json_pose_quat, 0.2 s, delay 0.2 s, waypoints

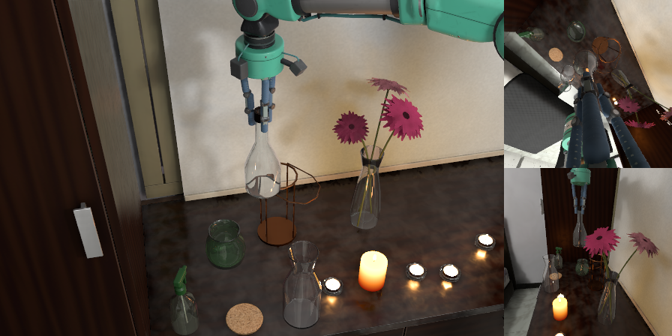R 584 -619 484, 0 0 -100, 0 -100 0, 29. Camera 883 470 1293, -19 -74 -64, -96 27 -3
{"arm": {"position": [0.584, -0.619, 0.484], "rotation": [0.002, 1.000, -0.001, -0.002], "gripper": 0.029}}

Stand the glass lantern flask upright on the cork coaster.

{"arm": {"position": [0.637, -0.534, 0.474], "rotation": [0.000, 1.000, 0.000, 0.000], "gripper": 0.000}}
